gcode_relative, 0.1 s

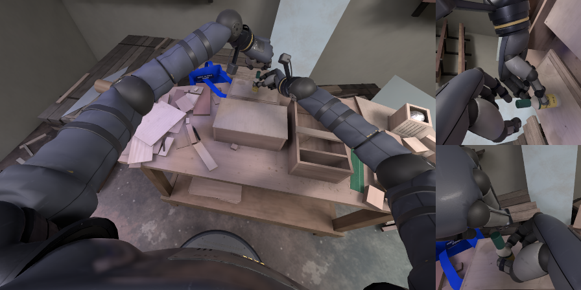R 736 -27 898, 27 76 -59, 95 -31 5, 4, tips 16 34 124, 16 62 125, 6 45 62, -10 43 56, -22 42 51. L 735 -15 962, 58 3 -81, -6 100 -1, 16, tips 15 -26 124, 15 -69 125, 7 -44 66, -10 -42 59, -22 -40 54. Camera 120 14 1317, 56 11 -82, 19 -98 0

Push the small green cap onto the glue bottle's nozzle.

T1 G91 G1 X0.0 Y0.0 Z0.0 A0.0 B0.0 C0.0 S0.0
T2 G91 G1 X-0.4 Y3.8 Z0.0 A0.2 B0.0 C0.0 S16.5
